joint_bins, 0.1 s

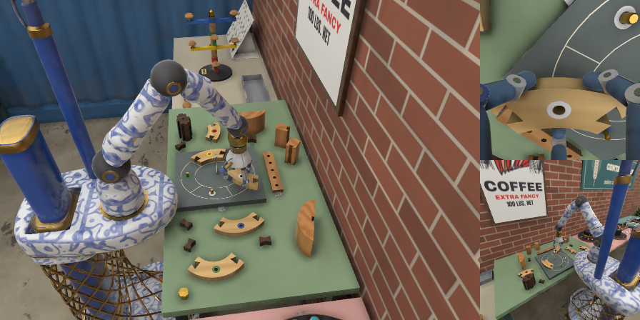R joints -4 33 16 115 -15 34 -77, 462 122 91, 1 0 -100, -30 96 0, 63, tips 0 -37 145, 30 18 145, -41 22 147. Torso joints 584. Base. Camera 366 -856 1068, 8 74 -67, 99 -12 -2

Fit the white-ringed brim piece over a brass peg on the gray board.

130 120 133 143 125 122 120 86 128 128 128 128 128 128 128 128 128 128 128 128 128
